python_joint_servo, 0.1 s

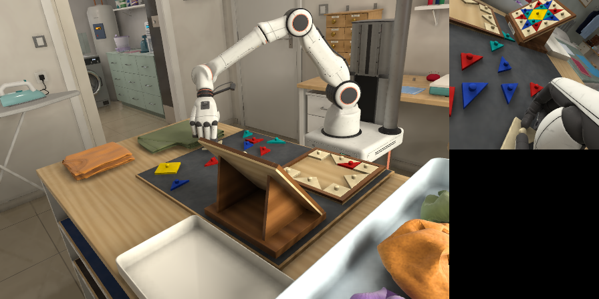R joints 34 27 91 20 76 -125, 607 -204 18, 0 0 -100, 64 77 0, 3, tips 25 46 155, 26 78 157, 9 62 105, -14 57 94, -31 55 84. Torso joints 372. Base. Camera 1251 775 510, -53 -75 -40, -79 61 -10
arm.servo_j([0.591, 0.469, 1.596, 0.354, 1.325, -2.178])
arm.gripper.move(0.003)
arm.move_thumb(0.025, 0.046, 0.155)
arm.move_index(0.026, 0.078, 0.157)
arm.move_middle(0.009, 0.062, 0.105)
arm.move_ring(-0.014, 0.057, 0.094)
arm.move_little(-0.031, 0.055, 0.084)
torso.move(0.372)
base.move(0.000, 0.000, 0.000)

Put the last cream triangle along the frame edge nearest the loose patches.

arm.servo_j([0.590, 0.460, 1.590, 0.346, 1.337, -2.172])
arm.gripper.move(0.000)
arm.move_thumb(0.025, 0.050, 0.153)
arm.move_index(0.026, 0.076, 0.155)
arm.move_middle(0.009, 0.062, 0.101)
arm.move_ring(-0.014, 0.057, 0.090)
arm.move_little(-0.030, 0.056, 0.081)
